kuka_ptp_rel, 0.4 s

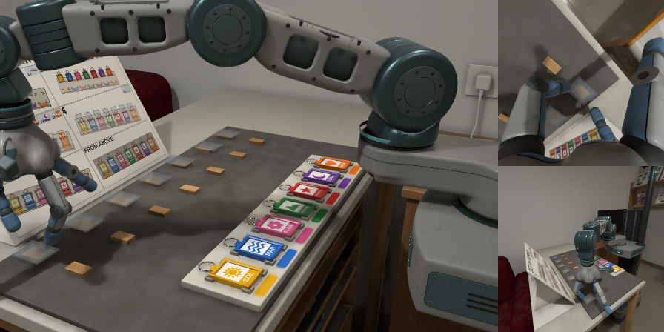R joints -5 -28 64 38 -1 78 34, 676 310 902, 0 0 -100, 100 0 0, 56, tips 0 -38 157, 124 0 138, 0 37 157, -124 0 138. Torso joints 592. Camera 106 743 1276, 41 -82 -39, -89 -45 0

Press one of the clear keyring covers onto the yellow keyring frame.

PTP_REL {A1 0.01, A2 0.06, A3 1.04, A4 0.24, A5 0.12, A6 -1.29, A7 -0.20}
